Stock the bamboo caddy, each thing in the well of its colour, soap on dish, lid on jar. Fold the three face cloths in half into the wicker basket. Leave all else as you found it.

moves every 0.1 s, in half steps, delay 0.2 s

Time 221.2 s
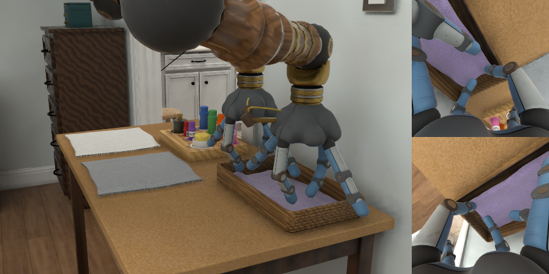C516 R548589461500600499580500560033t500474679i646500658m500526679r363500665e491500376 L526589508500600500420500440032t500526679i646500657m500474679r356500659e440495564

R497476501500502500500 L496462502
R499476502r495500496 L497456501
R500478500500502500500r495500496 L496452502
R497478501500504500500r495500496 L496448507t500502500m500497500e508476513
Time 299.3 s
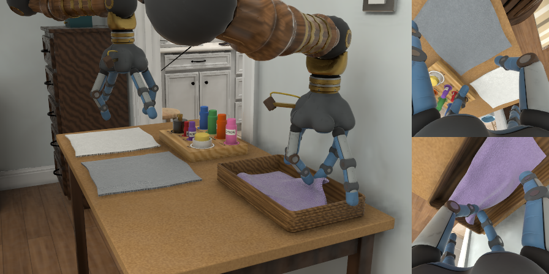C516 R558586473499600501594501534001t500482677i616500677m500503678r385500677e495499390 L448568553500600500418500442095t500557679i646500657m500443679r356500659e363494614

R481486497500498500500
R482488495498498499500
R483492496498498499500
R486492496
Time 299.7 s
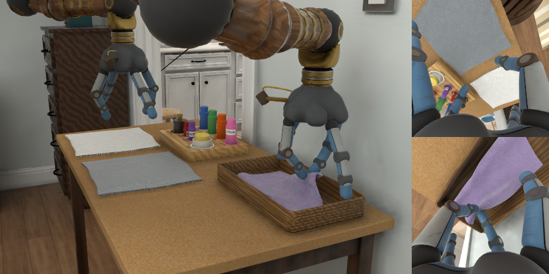C516 R554583473500600501593500536001t500482677i616500677m500503678r385500677e494500387 L448568553500600500418500442095t500557679i646500657m500443679r356500659e363494614

R491494496
R494496498e506492502
hold
R499498497500498500500
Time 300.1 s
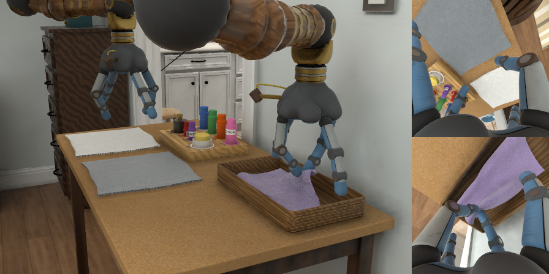C516 R551581472500600500593500536001t500482677i616500677m500503678r385500677e494500385 L448568553500600500418500442095t500557679i646500657m500443679r356500659e363494614

hold
R498498499
hold
hold
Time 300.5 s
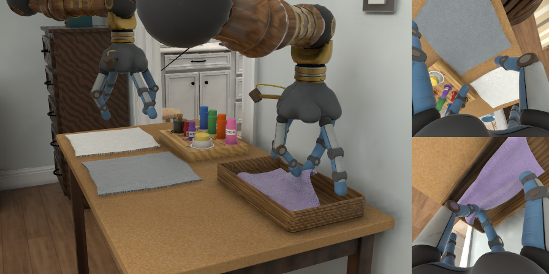C516 R551581472500600500593500537001t500482677i616500677m500503678r385500677e494499385 L448568553500600500418500442095t500557679i646500657m500443679r356500659e363494614

hold
R497498501
R496496499
R494492501
R493490503
R491488506
R489484510
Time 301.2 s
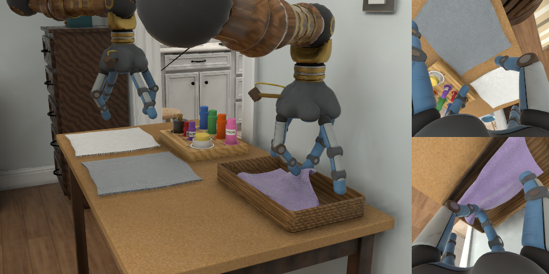C516 R551580473500600500593500537001t500482677i616500677m500503678r385500677e494499385 L448568553500600500418500442095t500557679i646500657m500443679r356500659e363494614

R488480511
R488480511
R486482510
R483482508
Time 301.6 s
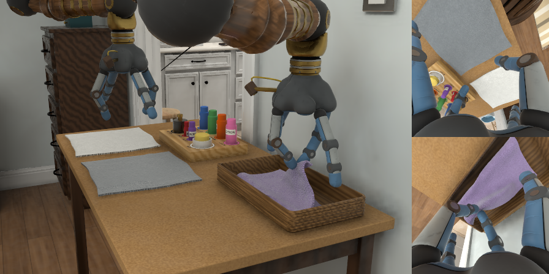C516 R549577475500600500593500537002t500482677i616500677m500503678r385500677e494499386 L448568553500600500418500442095t500557679i646500657m500443679r356500659e363494614

R481484507
R478488505
R476492504
R475494502
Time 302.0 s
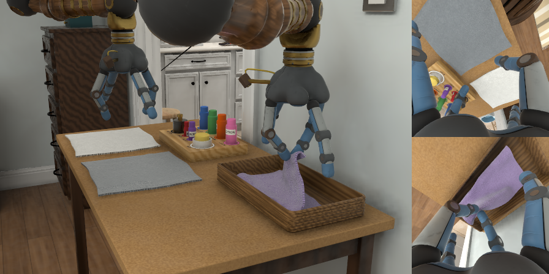C516 R545574477500600500593500537002t500482677i616500677m500503678r385500677e494499385 L448569553500600500418500442095t500557679i646500657m500443679r356500659e363494614

R473494501
R474498500
R476504496e496504495
R476508494e494504494
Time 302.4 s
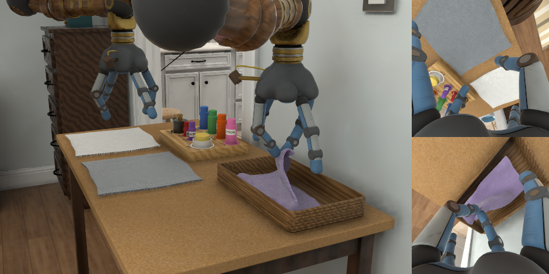C516 R540573478500600500593500537002t500482677i616500677m500503678r385500677e492501384 L448568553500600500418500442095t500557679i646500657m500443679r356500659e363494614

R478510493e492508495
R479512491e491510496
R481514492e491510496
R483512493e492508497
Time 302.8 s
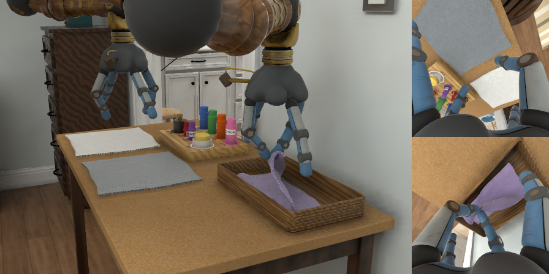C516 R535575477500600500593500537002t500482677i616500677m500503678r385500677e490503381 L448569553500600500418500442095t500557679i646500657m500443679r356500659e363494614

R487508494
R492506495
R493504496
R494502498
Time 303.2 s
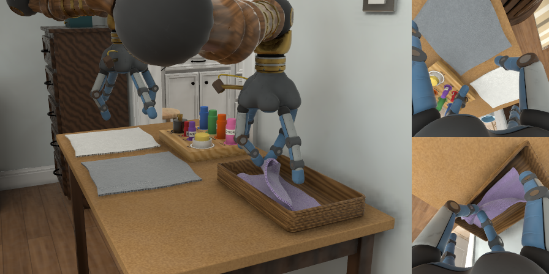C516 R532577476500600500593500537002t500482677i616500677m500503678r385500677e488504380 L448568553500600500418500442095t500557679i646500657m500443679r356500659e363494614

hold
hold
hold
hold
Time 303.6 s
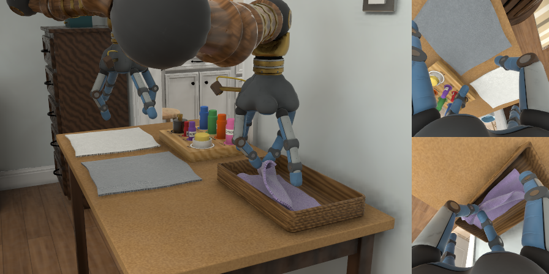C516 R532578475500600500593500537002t500482677i616500677m500503678r385500677e488505380 L448568553500600500418500442095t500557679i646500657m500443679r356500659e363494614

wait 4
R499500497
R502500497
R507500497
R513498499
R518500498
R521500497
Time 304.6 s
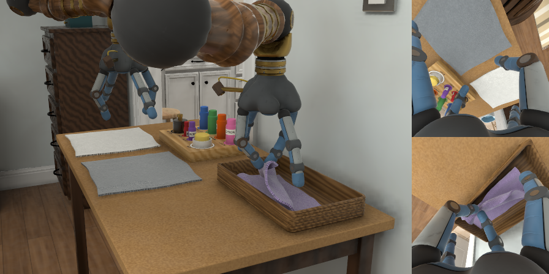C516 R533578475500600500593500537002t500482677i616500677m500503678r385500677e488504381 L448568553500600500418500442095t500557679i646500657m500443679r356500659e363494614

R525500495
R528502494
R528504494
R528506494
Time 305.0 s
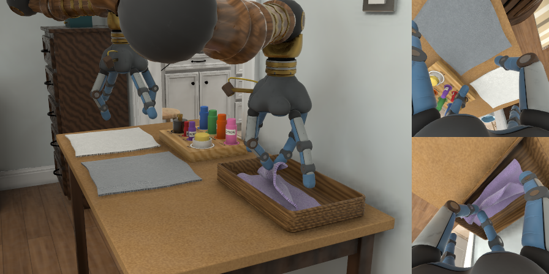C516 R539579475500600500593500537002t500482677i616500677m500503678r385500677e490503382 L448569553500600500418500442095t500557679i646500657m500443679r356500659e363494614

R528508494
R527510496e512488510
R525512495
R524514492
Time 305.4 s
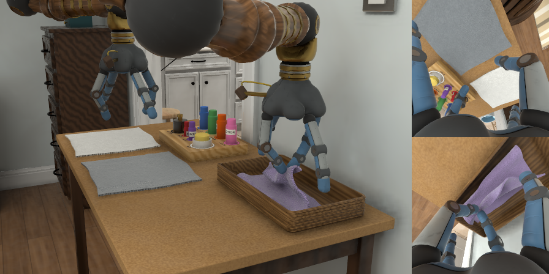C516 R546581474500600500593500537002t500482677i616500677m500503678r385500677e492501384 L448569553500600500418500442095t500557679i646500657m500443679r356500659e363494614

R524514492
R523514494
R522516493
R520518492
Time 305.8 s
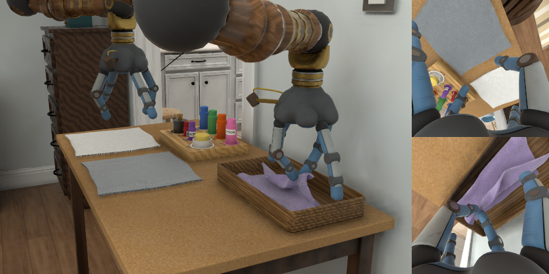C516 R551585472499600500593500537002t500482677i616500677m500503678r385500677e493501386 L448568553500600500418500442095t500557679i646500657m500443679r356500659e363494614

R519520493
R516520494
R514520493
R513518492
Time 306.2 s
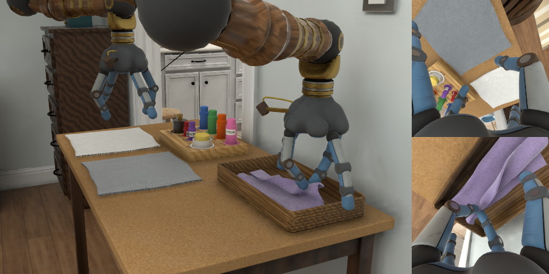C516 R556589471499600500593500537002t500482677i616500677m500503678r385500677e494501389 L448568553500600500418500442095t500557679i646500657m500443679r356500659e363494614

R509514494
R505512496
R504508498
hold
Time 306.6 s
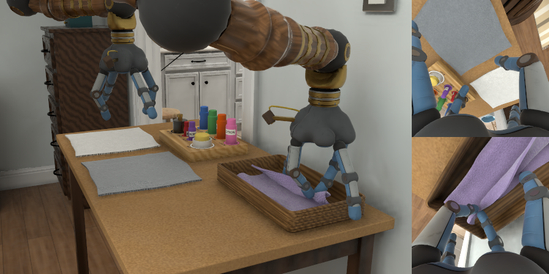C516 R558593470500600500593500537002t500482677i616500677m500503678r385500677e494501390 L448568553500600500418500442095t500557679i646500657m500443679r356500659e363494614

hold
hold
hold
hold
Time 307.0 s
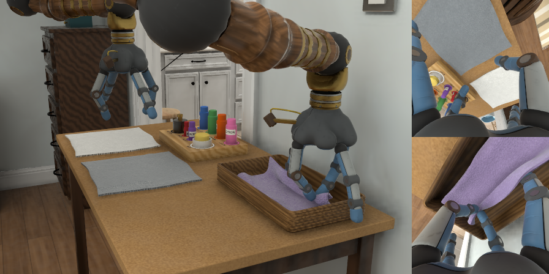C516 R559594470500600500593500537002t500482677i616500677m500503678r385500677e494501390 L448568553500600500418500442095t500557679i646500657m500443679r356500659e363494614

hold
hold
hold
hold
